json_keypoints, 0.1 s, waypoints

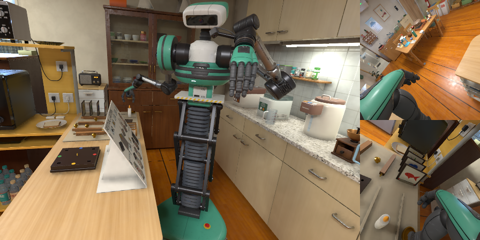R -325 -631 963, -1 0 -100, 9 -100 0, 64, tips 15 7 124, 24 86 126, 6 86 125, -10 40 66, -21 39 60. L 535 167 1268, 0 0 -100, -100 0 0, 96, tips 15 12 123, 21 -106 124, 4 -106 125, -13 -107 122, -28 -104 102. Base. Camera 1182 142 1367, -93 -20 -32, -23 97 6
{"right": {"points": [-323.9, -630.9, 1083.2, -328.4, -589.1, 963.3, -320.7, -672.3, 963.1], "thumb": [15.2, 7.4, 124.4], "index": [23.6, 85.8, 125.6], "middle": [6.1, 86.1, 125.3], "ring": [-10.0, 40.1, 66.1], "little": [-20.9, 38.8, 59.8]}, "left": {"points": [535.3, 167.1, 1388.1, 477.1, 167.0, 1268.2, 593.1, 167.0, 1268.0], "thumb": [15.0, 12.0, 123.1], "index": [21.1, -105.6, 124.2], "middle": [4.0, -106.2, 125.3], "ring": [-12.6, -106.9, 121.5], "little": [-28.2, -104.4, 102.2]}, "base": [0.0, 0.0, 0.000]}

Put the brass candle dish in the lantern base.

{"right": {"points": [-362.3, -617.0, 1031.8, -368.6, -575.6, 911.8, -357.7, -658.6, 911.8], "thumb": [15.3, 7.1, 124.4], "index": [23.6, 85.9, 125.6], "ring": [-10.1, 40.2, 66.3], "little": [-21.0, 39.3, 58.9]}, "left": {"points": [535.0, 167.3, 1387.5, 477.0, 167.3, 1267.5, 593.0, 167.3, 1267.5]}, "base": [0.4, 0.2, 0.000]}
